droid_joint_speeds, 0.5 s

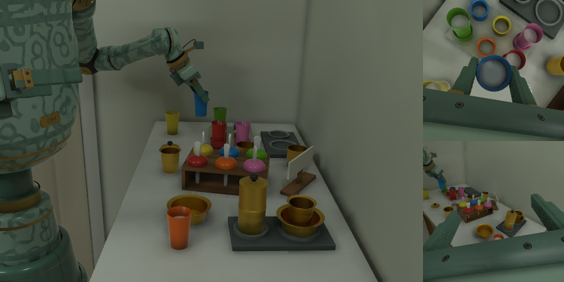R joints -9 31 19 135 -96 74 -88, 352 -190 1168, 43 90 -7, 86 -38 35, 110. L joints -29 32 31 135 53 -105 -102, 288 500 978, 39 39 -83, 70 -72 -1, 47. Torso joints 420. Base. Camera 825 -706 1326, -36 86 -35, 92 39 2

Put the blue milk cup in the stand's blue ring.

[0.00, 0.00, 0.00, 0.00, 0.00, 0.00, 0.00, 0.00, 0.38, 0.39, 0.12, -0.61, 0.29, 0.00, -0.10, 0.60, 0.000, 0.000, 0.000, 0.000]
